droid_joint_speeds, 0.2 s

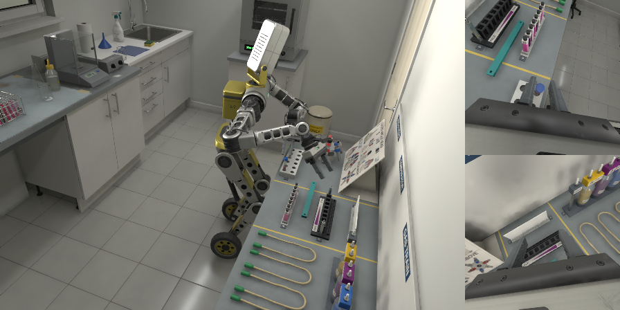R joints 102 100 -86 113 -116 73 44, 419 -546 1050, 61 -35 -71, -50 -87 0, 64. L joints 59 -2 -78 109 -125 66 10, 257 -226 916, -3 -71 -71, -100 4 0, 27. Torso joints 369. Base. Camera 210 -1793 1886, -12 83 -55, 98 19 6

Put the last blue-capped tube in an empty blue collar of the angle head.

[0.00, 0.00, 0.00, 0.00, 0.00, 0.00, 0.00, 0.42, -0.10, 0.04, -0.10, -0.05, -0.10, -0.12, -0.05, 0.76, 0.000, 0.000, 0.000, 0.00]
